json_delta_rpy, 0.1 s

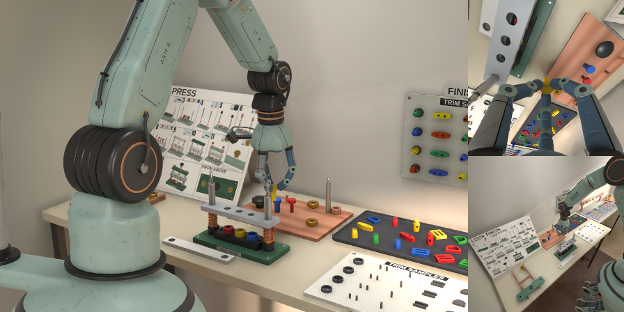R 433 -131 129, 3 -1 -100, 95 -31 3, 16, tips 0 -15 146, 15 8 146, -14 8 146. Base. Camera -826 -505 610, 89 33 -30, 34 -94 -3

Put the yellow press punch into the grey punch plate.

{"arm": {"position": {"x": -17.3, "y": 12.3, "z": 8.2}, "rotation": {"roll": -0.2, "pitch": -0.2, "yaw": 0.0}, "grip": 0.01}}
